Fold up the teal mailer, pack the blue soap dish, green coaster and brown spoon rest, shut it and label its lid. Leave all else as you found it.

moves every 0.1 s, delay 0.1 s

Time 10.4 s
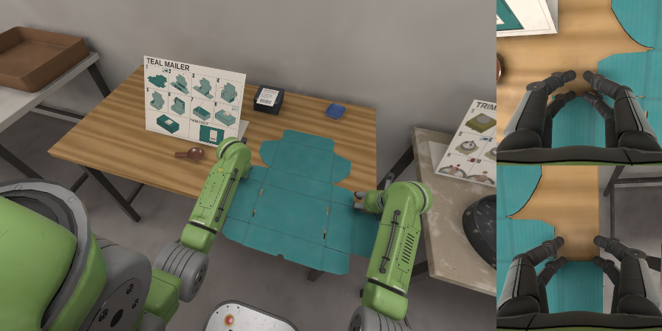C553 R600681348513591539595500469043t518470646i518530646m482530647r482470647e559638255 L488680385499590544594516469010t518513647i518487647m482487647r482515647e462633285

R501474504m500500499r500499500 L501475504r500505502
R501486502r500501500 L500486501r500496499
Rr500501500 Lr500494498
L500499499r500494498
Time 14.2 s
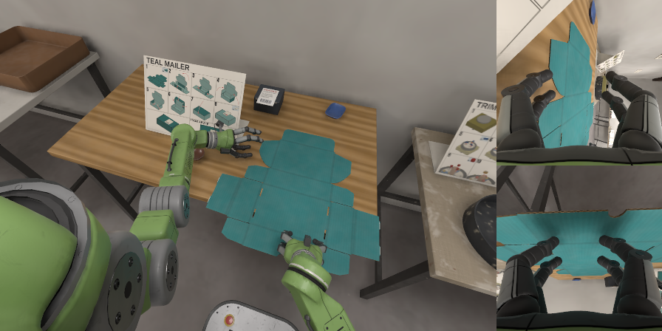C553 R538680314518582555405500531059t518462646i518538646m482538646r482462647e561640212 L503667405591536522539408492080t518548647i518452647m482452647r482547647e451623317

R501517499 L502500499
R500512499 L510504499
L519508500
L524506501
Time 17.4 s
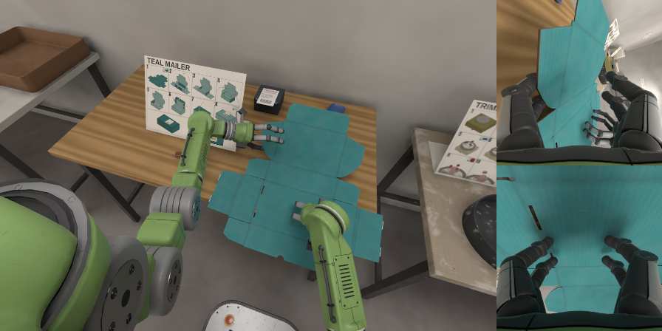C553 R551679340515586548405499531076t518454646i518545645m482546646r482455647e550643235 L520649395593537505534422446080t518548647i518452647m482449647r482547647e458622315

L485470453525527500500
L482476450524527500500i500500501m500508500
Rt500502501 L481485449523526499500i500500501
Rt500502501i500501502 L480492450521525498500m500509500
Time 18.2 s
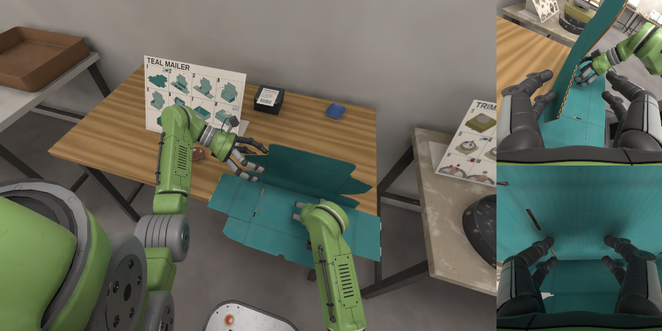C553 R551680340515586548405499531075t518454647i518546647m482546646r482455647e550643236 L506637358587543474486471405080t518548647i518452647m482455647r482547647e455623301

Re500499497 L528507565471473503500e506499535
R501509500 L528519568470469502500m500500499
L523527560471469501500m500499500
L516532549473471500500m500498500
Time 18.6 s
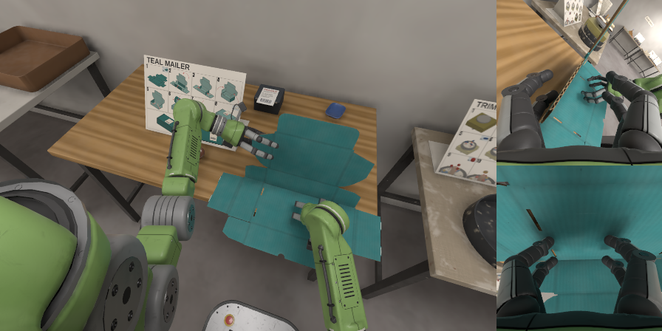C553 R551679339515586548405499531075t518455647i518546647m482546646r482455647e550642235 L516641384592537490518436426080t518548647i518452647m482457646r482547647e457621314

Rt500501500 L511533538476474500500m500497501
L507531529480478500500
L503520517489486500500m500497500
L501509506496494500500
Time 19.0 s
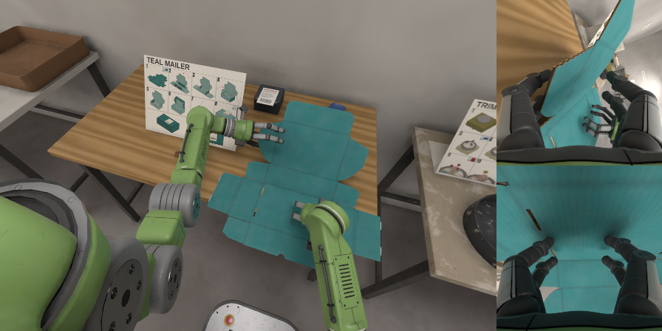C553 R551680340515586548405499531075t518454647i518546647m482546646r482455647e550642235 L520653399593536508536416459080t518548647i518452647m482453647r482547647e458621318

Rt501501499
hold
hold
Lr500501499
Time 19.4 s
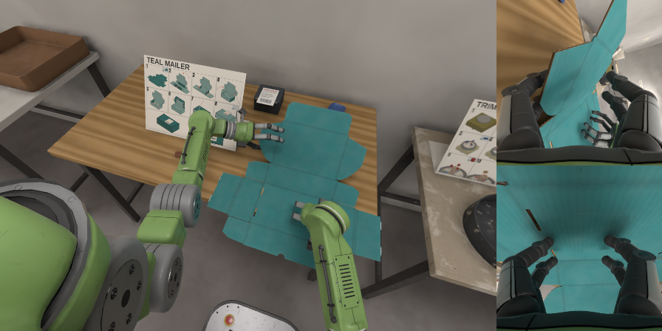C553 R551680340514586548405499530075t518454646i518545647m482546646r482455647e549642235 L520654400593536510537416461080t518548647i518452647m482452647r482547647e458621317

Rt500502501 L501500501
L501500502
hold
hold
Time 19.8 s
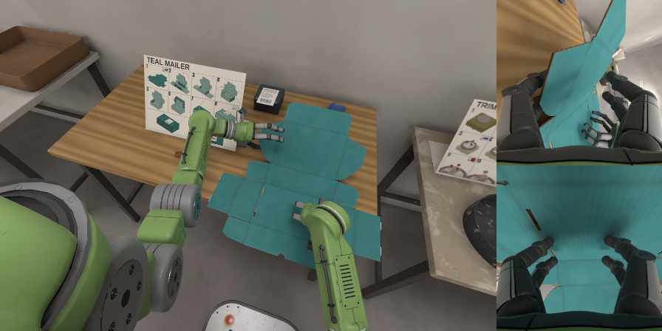C553 R551680340514586548405499530075t518454646i518545647m482546646r482455647e550642235 L521654400593537510537416461080t518548647i518452647m482452647r482548646e459621318

hold
R501497499e500503502 Le500499500
R502486499499499499500
R508485499498493498500
R513491496496487497500t500499500i500499499
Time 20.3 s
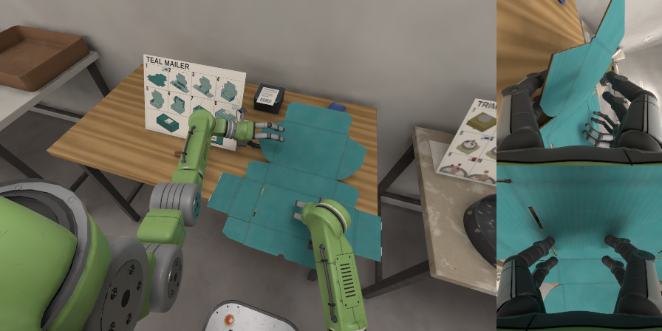C553 R551676339514587547404500529074t518456647i518546648m482546646r482455647e549641235 L520654400593537510537416461080t518548647i518452647m482452647r482548646e458620317

R516497494495484497500
R517498495494483497500
R518499496494483497500 Lm500501500
R518498496494483496500
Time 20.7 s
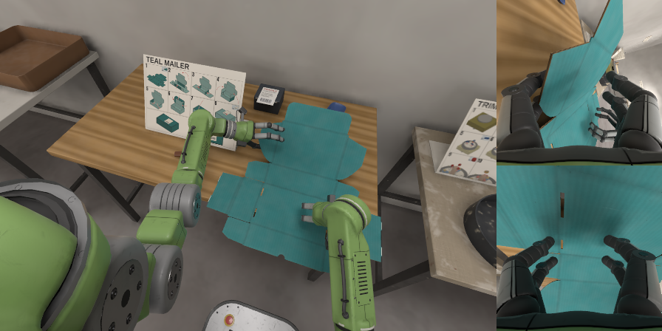C553 R558675337507590543400506505074t518455647i518545647m482546646r482455647e549641237 L520654400593537510537416461080t518548647i518452647m482451646r482548646e458621317

R518498496494483496500
R517498496494483497500
R517499496494483497500
R517499496494483497500
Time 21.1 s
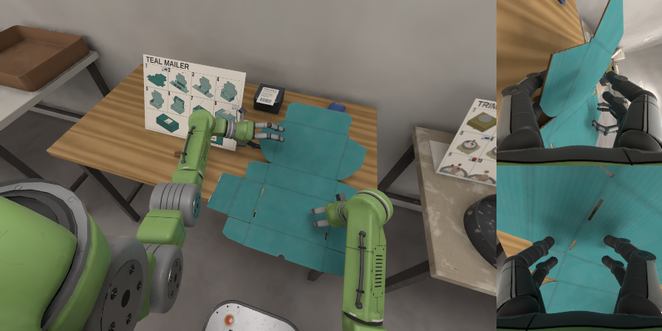C553 R565674336501593536403510479074t518455647i518545647m482546646r482455647e551640241 L520654399593537510537416461080t518548647i518452647m482452646r482548646e458621317

R517498496494483497500
R517498496494483497500
R517498497494483497500
R517499496494483497500
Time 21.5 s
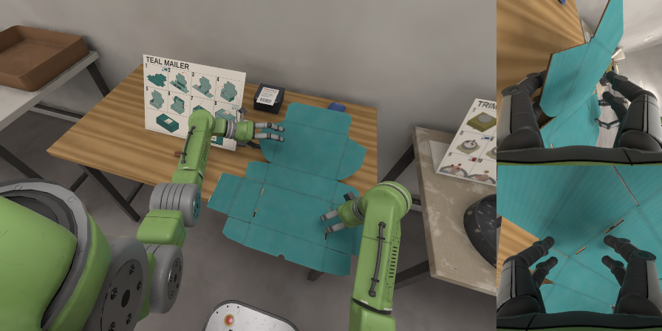C553 R572674334497596528412511454074t518455647i518545647m482546646r482455647e553638247 L520654399593537510537416461080t518548647i518452647m482452646r482548646e458621317

R517499496494483497500
R517498496494483497500 Lm500501501
R517498496494483496500
R516499496494483496500
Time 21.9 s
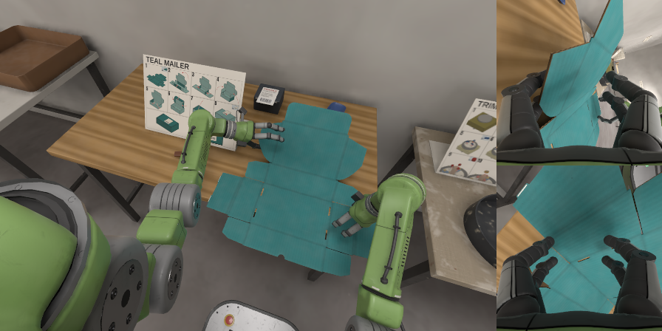C553 R580674333495598519426509433074t518455647i518545647m482546646r482455647e557636253 L520654399593537510537416461080t518548647i518452647m482452647r482548646e458621317

R516499496494483497500 Lm500502500
R516498496494483497500
R517498496495483497500
R517499496495483497500
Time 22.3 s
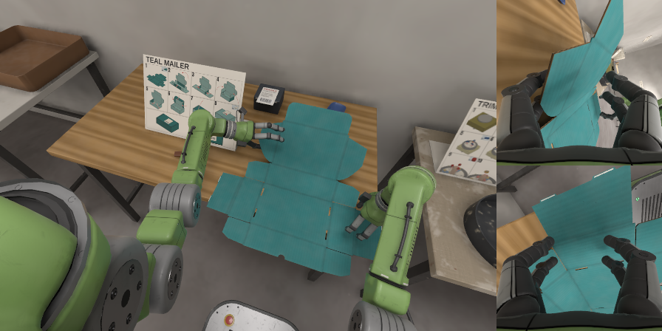C553 R587673331497600509446506416074t518455647i518545647m482546646r482455647e560634258 L520654399593537510537416461080t518548647i518452647m482453647r482548646e458621317

R516499496494483497500
R515498497494484497500 Lm500500499
R509498498497490498500
R503501498
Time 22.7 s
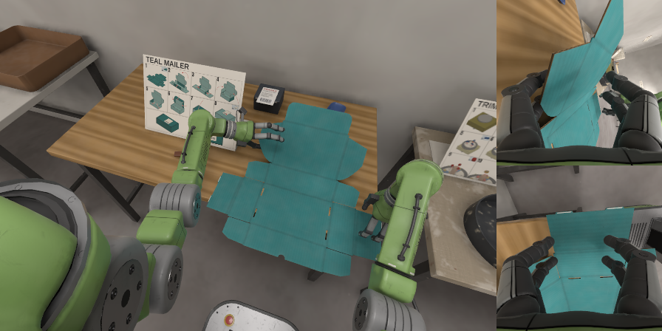C553 R593673330499600500468500405074t518455647i518545647m482546646r482455647e563633262 L520654399593537510537416461080t518548647i518452647m482453647r482548646e458621316

R500512498500500499500
R499524499 Lm500499500
R499527499
R500522500 L500497497502501500500
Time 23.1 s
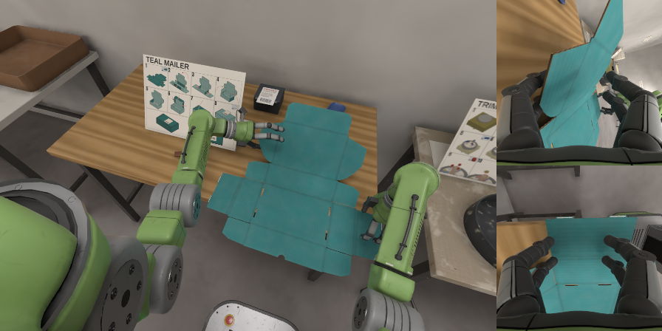C553 R593680330500600500469500405074t518455647i518545647m482546646r482455647e562636262 L520654399593537510537416461080t518548647i518452647m482452646r482548646e458621317

R500513499 L497483485511510501500
Rm500498501 L494471474519518502500m500500501
Rm500497501 L496478480515514501500
Ri500498501 L499491492m500501501
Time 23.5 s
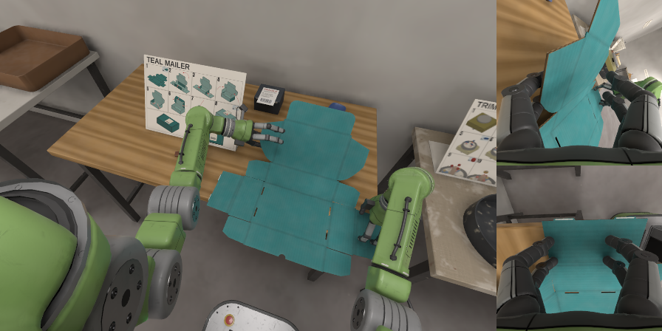C553 R594682331500600500469500405076t518455647i518547646m482547646r482455646e563636263 L519646393593537502531425442080t518548647i518452647m482451646r482548646e458621315

Rr500499501 L501499499501502500500
Rm500497501 Lm500502500
Ri500497501m500496501r500498501 Lm500502500
hold
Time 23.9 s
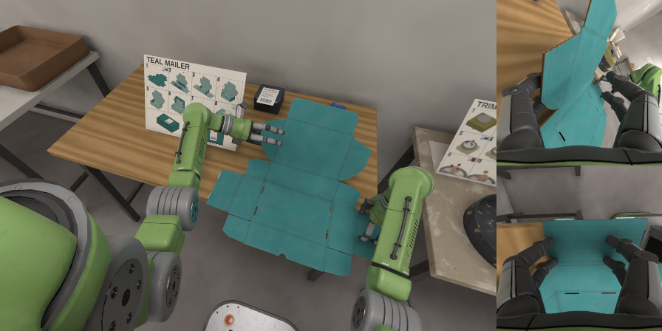C553 R594682331500600500469500405076t518455647i518547646m482547646r482456646e563636263 L519646392593537501530426439079t518548647i518452647m482452647r482548646e458620315

Ri500496502m500495502 Lm500502500
L502499499
Ri500496502m500495502r500497502
Ri500496501m500494501 L502499499
Ri500495501
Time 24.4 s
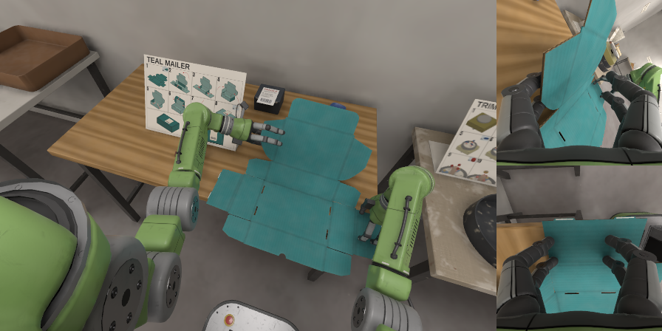C553 R594681331500600500469500405076t518455647i518547647m482547647r482456647e563636263 L519645392593537501529426439079t518548647i518452647m482452647r482548646e458620315

hold
Rr500496501
Rm500494501 L498493488506506501500
L491480467517517501500
